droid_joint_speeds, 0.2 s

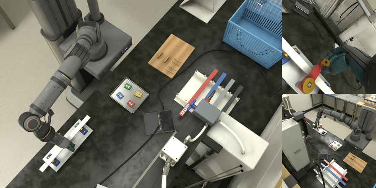R joints 47 50 -47 56 73 86 -93, 345 -463 66, 2 -1 -100, 99 10 2, 20, tips 13 22 104, 21 55 106, 6 54 105. Torso joints 518. Base. Camera 726 -457 1222, -23 29 -93, 79 61 0

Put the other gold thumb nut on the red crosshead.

[-0.02, 0.00, 0.01, 0.08, 0.00, -0.04, -0.06, 0.93, -0.001, -0.012, 0.002, 0.000, 0.000, 0.000, 0.000, 0.000, 0.000, 0.000, 0.000, 0.000, 0.00]
